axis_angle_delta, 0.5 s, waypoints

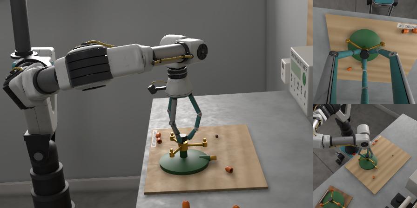R 509 -201 103, 1 0 -100, 47 88 1, 27, tips 0 -21 199, 17 10 199, -17 9 199. Base. Camera 451 -1544 718, -1 94 -35, 100 -2 -8

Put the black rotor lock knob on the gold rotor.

position: -0.1 0.1 0.1; rotation: -0.01 0.00 1.00 46.5; gripper: 3.4; thumb: 0.0 -0.4 0.0; index: 0.2 0.1 0.0; middle: -0.3 0.2 0.0
base: 0.0 0.0 0.0
